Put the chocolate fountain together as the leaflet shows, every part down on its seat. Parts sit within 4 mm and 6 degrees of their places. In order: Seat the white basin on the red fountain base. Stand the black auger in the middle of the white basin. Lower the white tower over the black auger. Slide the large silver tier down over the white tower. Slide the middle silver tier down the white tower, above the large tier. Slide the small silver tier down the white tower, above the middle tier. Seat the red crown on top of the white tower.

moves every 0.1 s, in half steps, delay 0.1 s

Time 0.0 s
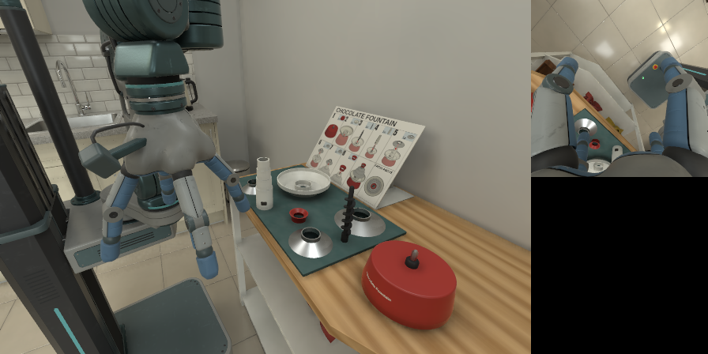C526 R472551321500600500445500584160t500407658i593500658m500593658r407500658e443495375

hold
R500494500e500494500
R500482500e500482500
R500466500e497466499
R500450500e482454502
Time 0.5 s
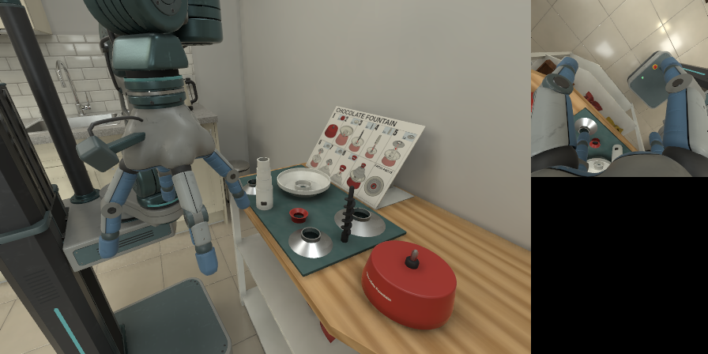C526 R472549321500600500445500584160t500407658i593500658m500593658r407500658e443494375

R500440500e470448504
R498442501e479450504
R500448500e496454500
R502452499e503456498
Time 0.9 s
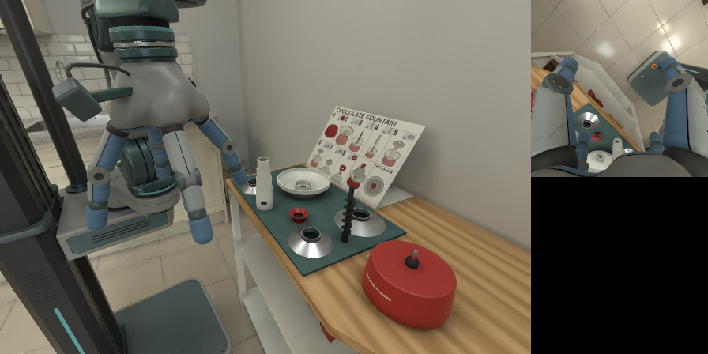C526 R472538321501600500445500584160t500407658i593500658m500593658r407500658e438483376

R500458500e518458496
R498472501e535468495
hold
hold
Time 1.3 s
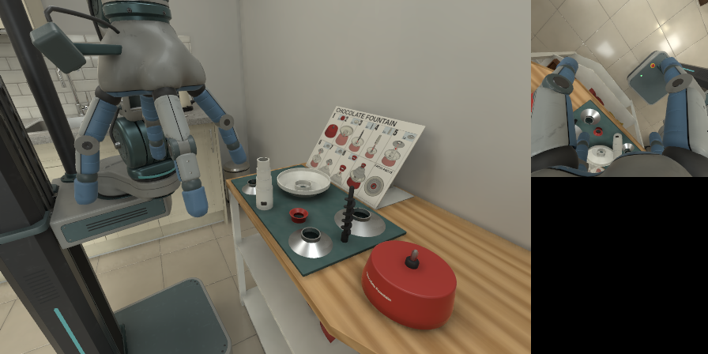C526 R472530321500600500445500584160t500407658i593500658m500593658r407500658e442474375

R497502499
hold
hold
hold
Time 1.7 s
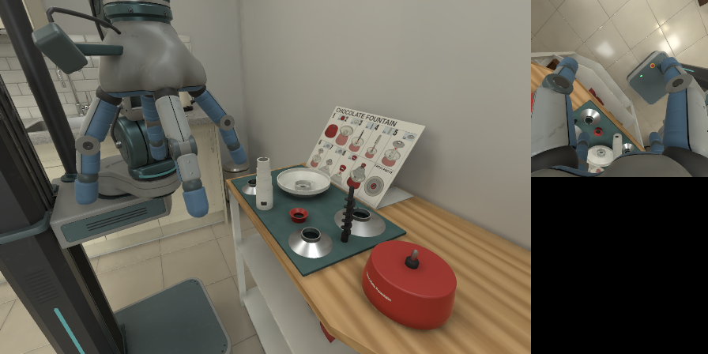C526 R472530321500600500445500584160t500407658i593500658m500593658r407500658e442474375

B500500503
B501500509
B502500517
B502500525
R501500502 B503500532
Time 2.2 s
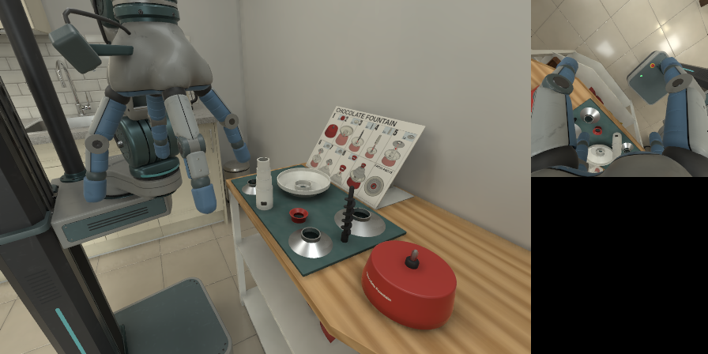C526 R475530324500600500443500582160t500407658i593500658m500593658r407500658e444474378

R501500502 B504500539
B505500545
B505500551
B505500556
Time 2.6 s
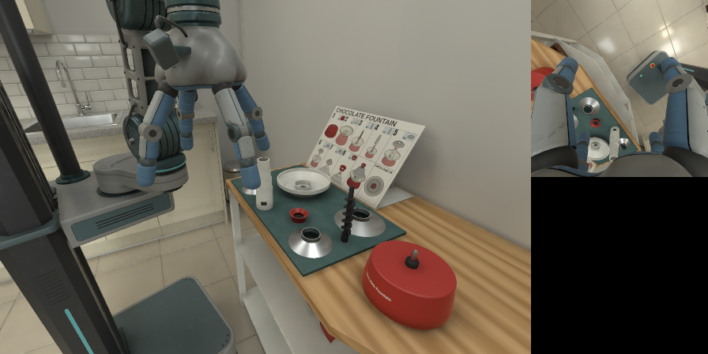C526 R485531337500600500433500574160t500407658i593500658m500593658r407500658e448474388

B506500562
B507500567
R501500502 B507500571
B507501575
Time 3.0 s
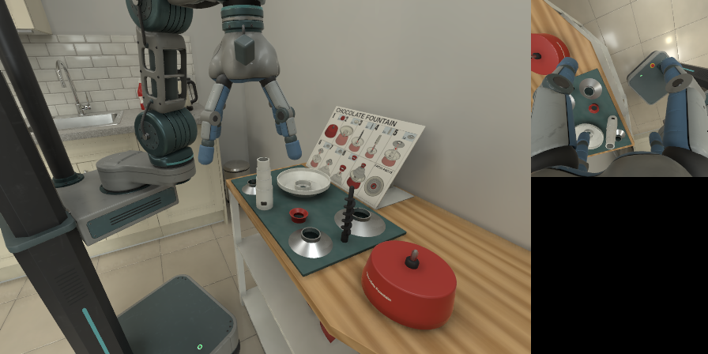C526 R497531359500600500420500560160t500407658i593500658m500593658r407500658e451474402

B508501578
B509501581
B508501582
B508501584
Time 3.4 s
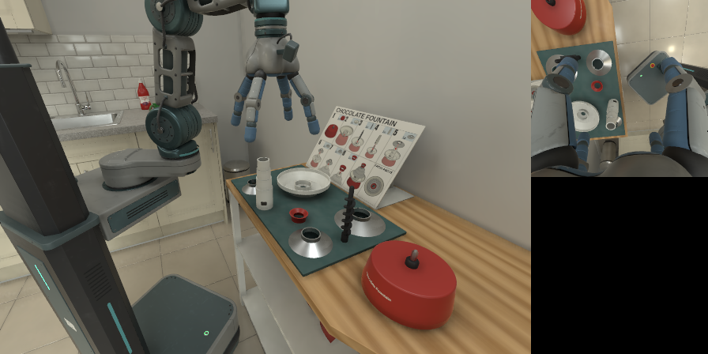C526 R505531385500600500409500542160t500407658i593500658m500593658r407500658e451474416

B508501584
B509501584
B509501583
B508501581
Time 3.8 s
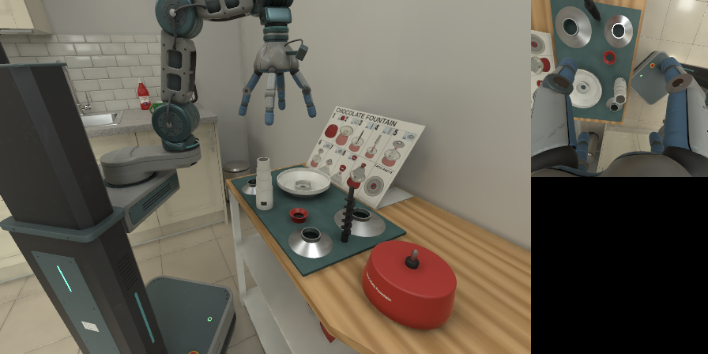C526 R507531422500600500401500515160t500407658i593500658m500593658r407500658e446474439

B507501579
B507501576
B507501572
B507501568
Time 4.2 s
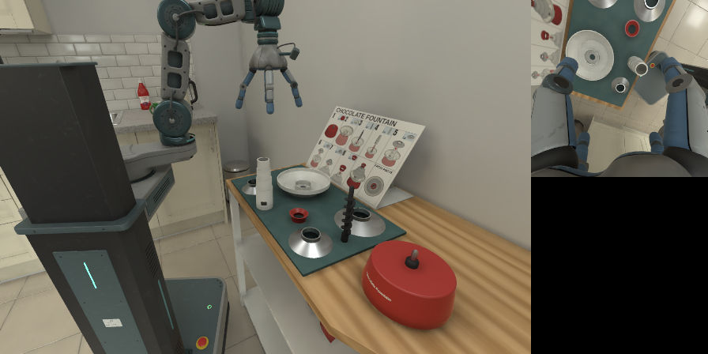C526 R502531449500600500400500494160t500407658i593500658m500593658r407500658e440474451

B507501563
B506501558
B505501552
B504500547
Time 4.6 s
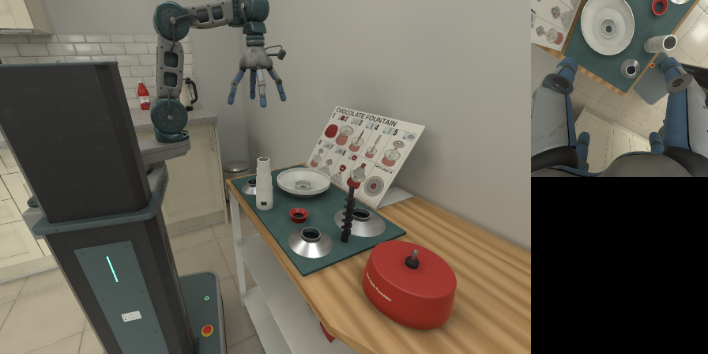C526 R492531473500600500403500474160t500407658i593500658m500593658r407500658e431474462

B504500540
B503500534
B503500527
B502500519
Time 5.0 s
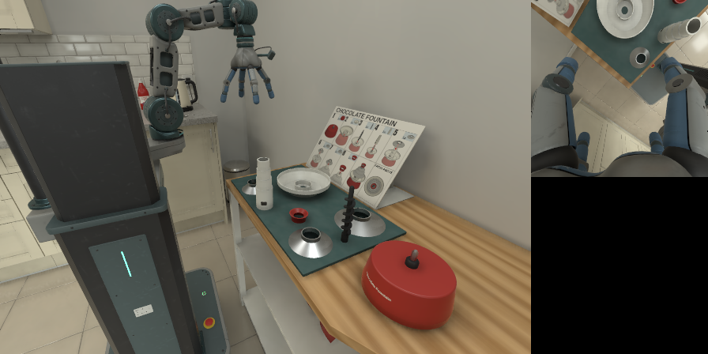C526 R483531487500600500407500462160t500407658i593500658m500593658r407500658e424474469

R502500499 B501500512
hold
B495500501
R499498498 B486500499
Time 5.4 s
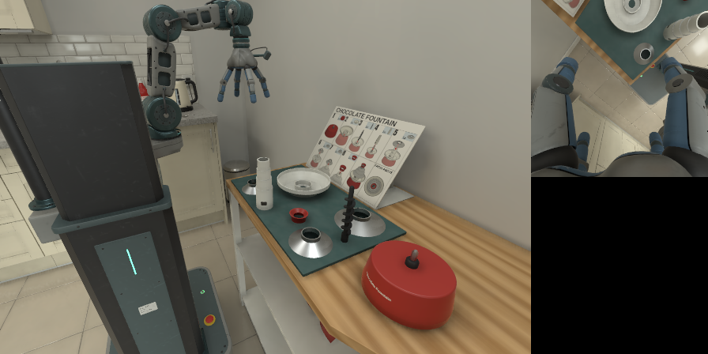C526 R480531491500600500409500459160t500407658i593500658m500593658r407500658e421474471

B475500500
B466500501
R502500499 B457500502
B450500502
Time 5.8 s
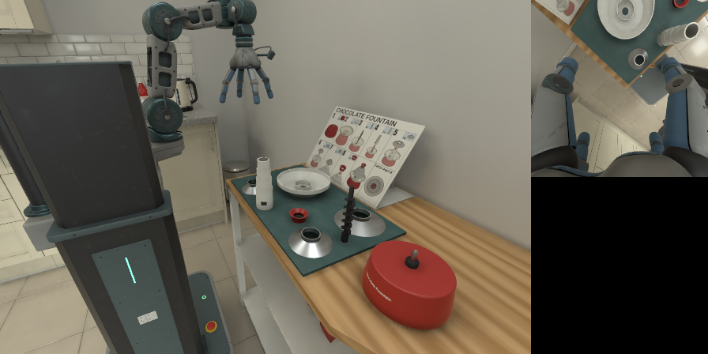C526 R484530482500600500409500459160t500407658i593500658m500593658r407500658e425474461

B443500501
B438500501
B435500501
B433500500
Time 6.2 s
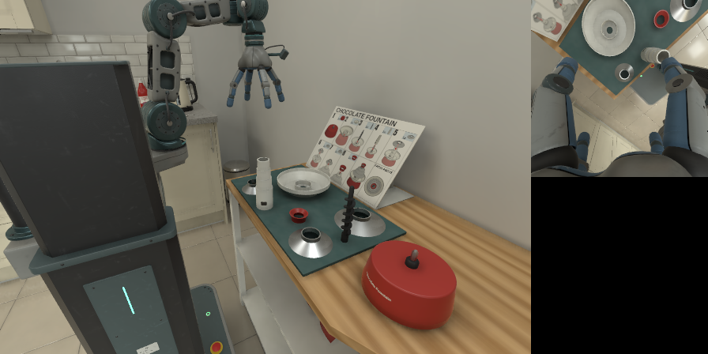C526 R494531460500600500409500459160t500407658i593500658m500593658r407500658e436474439

B432500500
B433500500
B436500500
B440500500
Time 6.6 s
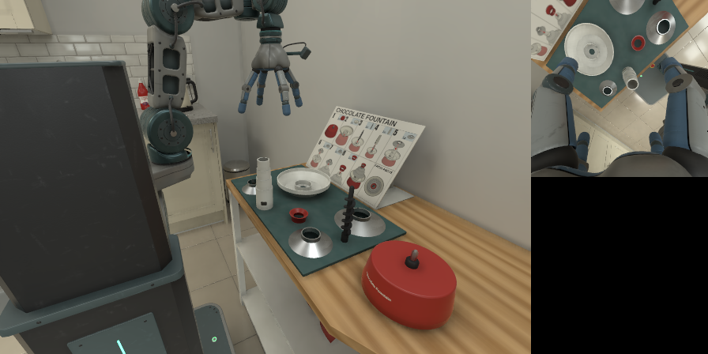C526 R506531433500600500409500459160t500407658i593500658m500593658r407500658e448474412

B445500500
B452500500
B460500500
B469500500
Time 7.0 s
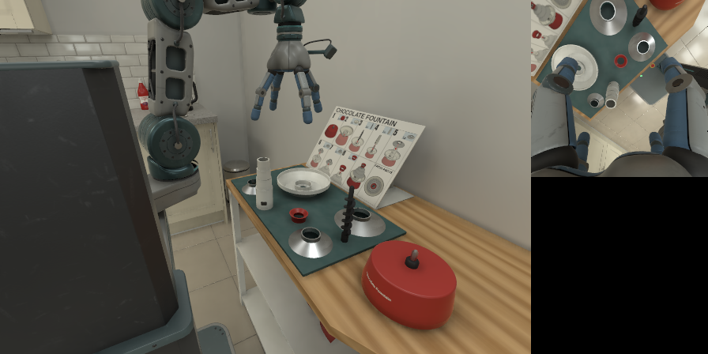C526 R517530409500600500409500459160t500407658i593500658m500593658r407500658e459474386

B479500500
B489500500
B497500497
B500500490
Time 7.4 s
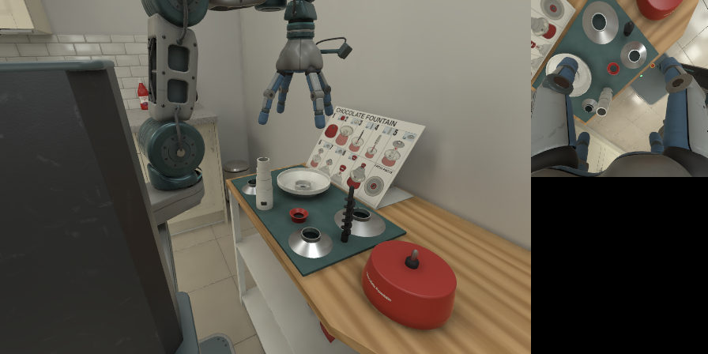C526 R520530402500600500409500459160t500407658i593500658m500593658r407500658e462474381

B501500479
R501500497 B500500468
R501500497 B500500458
B500500450
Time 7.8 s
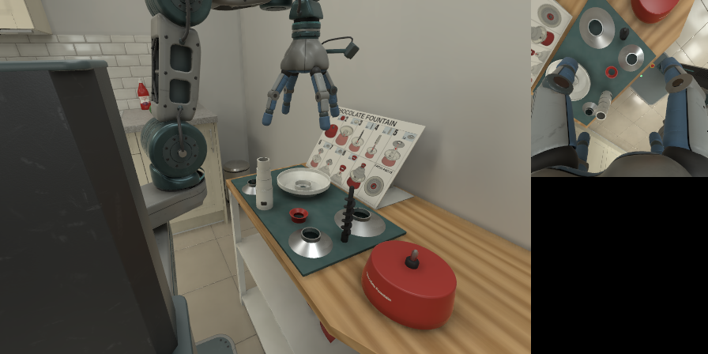C526 R524531397500600500407500463160t500407658i593500658m500593658r407500658e464474380

B500500443
B500500437
R502500499 B500500431
B500500426
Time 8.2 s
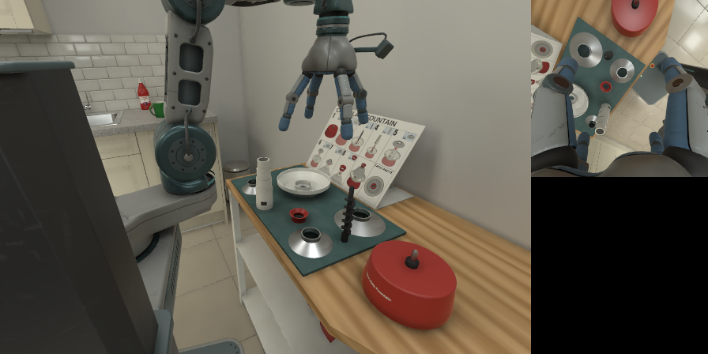C526 R534531380500600500402500479160t500407658i593500658m500593658r407500658e473474373

B500500422
R499498498 B500500420
B500500420
B501500421
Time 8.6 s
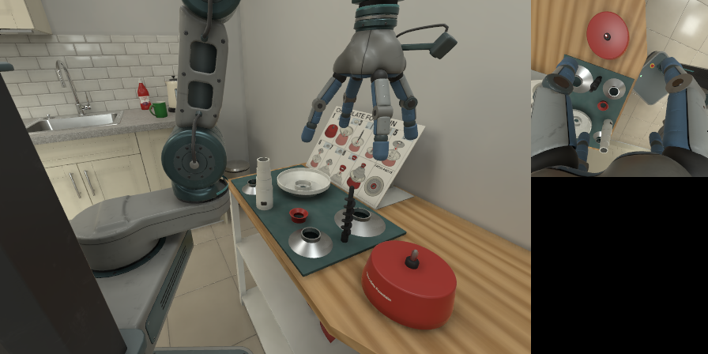C526 R545531351500600500400500506160t500407658i593500658m500593658r407500658e484474358

R500500500 B501500422
B500500425
B500500430
B500500437
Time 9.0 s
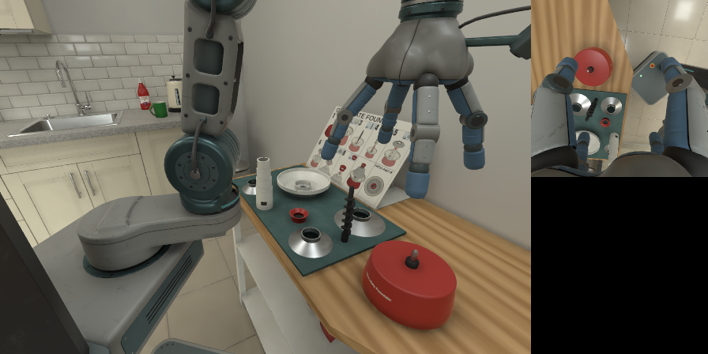C526 R547531327500600500403500526160t500407658i593500658m500593658r407500658e489474349

B500500444
R499500503 B500500451
B500500460
B500500469
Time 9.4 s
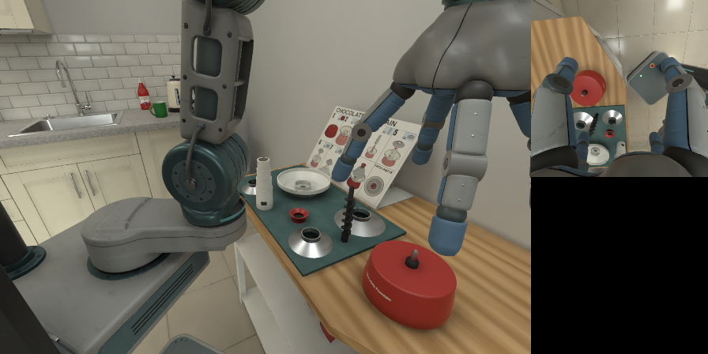C526 R545531305500600500410500544160t500407658i593500658m500593658r407500658e492474336

R501500502 B500500480
B500500490
hold
hold
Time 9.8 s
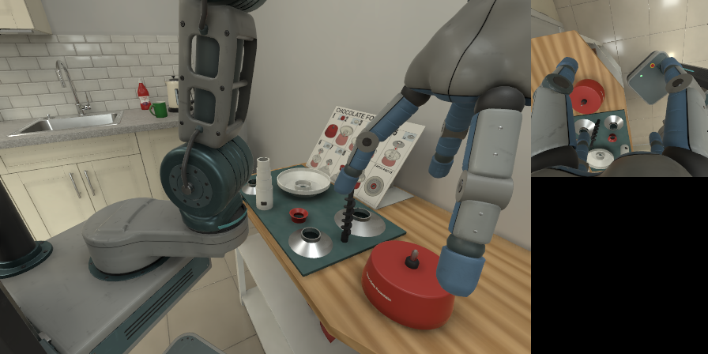C526 R544531299500600500413500549160t500407658i593500658m500593658r407500658e492474334

hold
B500500500
R502500503498496501500
R506502513497488502500
R510506524494476501500e501500525
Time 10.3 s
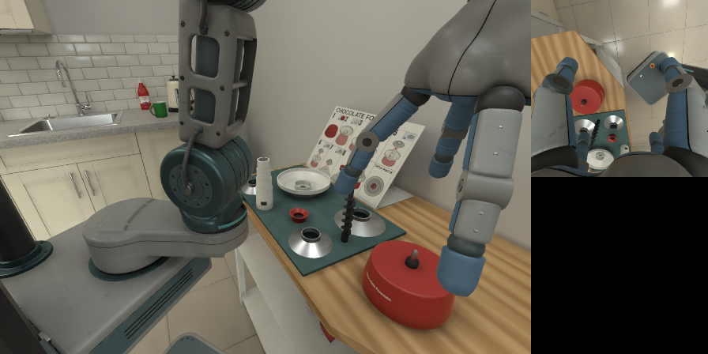C526 R544531299500600500412500548160t500407658i593500658m500593658r407500658e492474334

R517510539490464504500e504500540
R524512554486452504500e497498549
R528514565484440505500e490498556
R533516581483428503500e483498564
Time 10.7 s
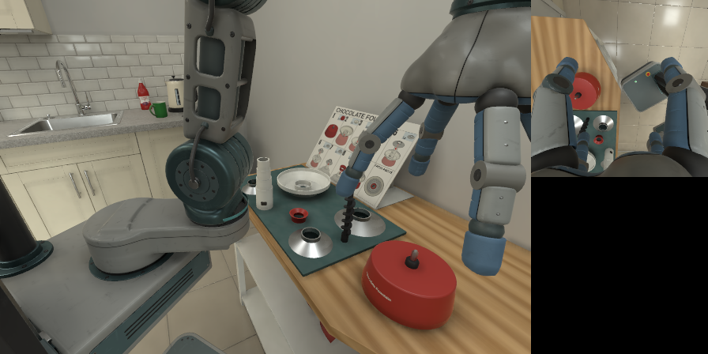C526 R547533307498600493403500525160t500407658i593500658m500593658r407500658e492474341

R539516601480420503500e476498571
R542518618478412499500e469498575
R540518637480406498500e458498577
R535520657482402497500e451498577
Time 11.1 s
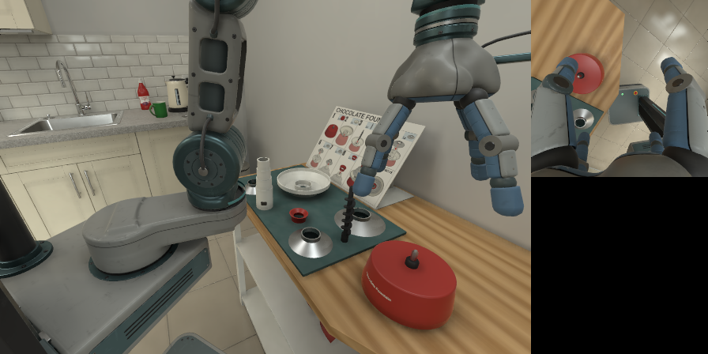C526 R555536326504598479405497468160t500407658i593500658m500593658r407500658e487474355

R526522676484398493500e442496573
R513524692485396491500e432498568
R492524705488396488500e426498560
R472524710491400489500e424498552
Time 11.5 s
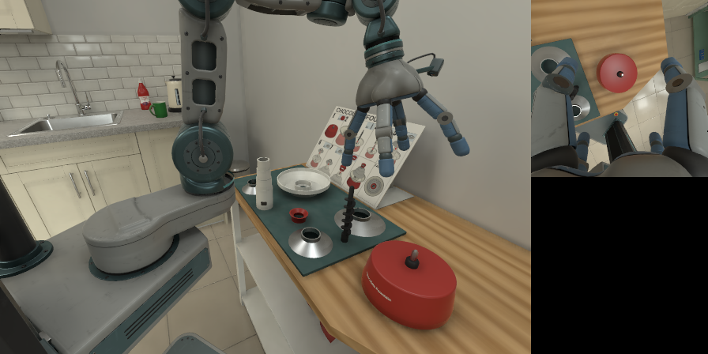C526 R561542367527594479459491409160t500407658i593500658m500593658r407500658e473473374

R450522709495404489500e423498543
R431522700498408489500e424498533
R415520686503416489500e426498525
R407518665504426491500e433498518
